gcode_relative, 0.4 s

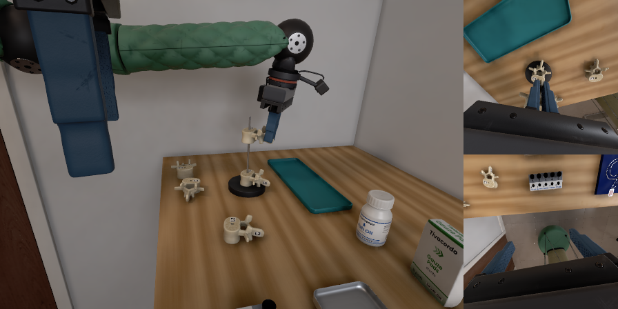R 637 77 289, 0 0 -100, 0 -100 0, 110. L 961 391 154, -10 10 -99, -71 -70 0, 6. Camera 659 -124 337, 34 87 -37, 93 -36 2

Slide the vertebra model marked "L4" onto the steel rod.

T1 G91 G1 X-0.1 Y0.0 Z0.0
T2 G91 G1 X0.0 Y-0.8 Z-59.0 A0.0 B0.0 C0.0 S0.0
